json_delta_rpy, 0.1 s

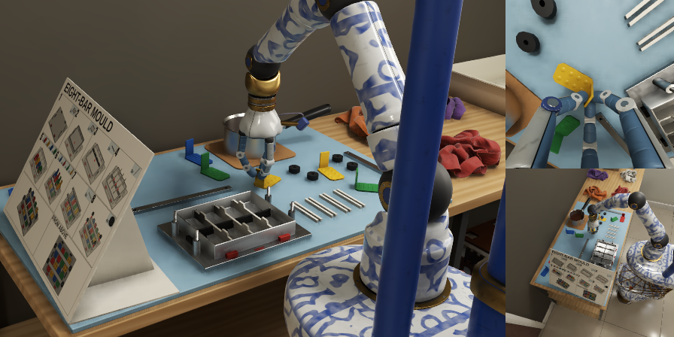R 546 -57 52, 1 -1 -100, -39 92 -1, 7, tips 0 -12 147, 10 6 147, -10 6 148. Base. Camera -595 789 701, 74 -53 -41, -57 -82 4

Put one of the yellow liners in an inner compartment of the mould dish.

{"arm": {"position": {"x": -1.0, "y": 0.7, "z": 8.1}, "rotation": {"roll": -0.1, "pitch": 0.2, "yaw": 0.2}, "grip": 0.02, "middle": {"middle_x": 0.9, "middle_y": -0.1, "middle_z": -0.3}}}
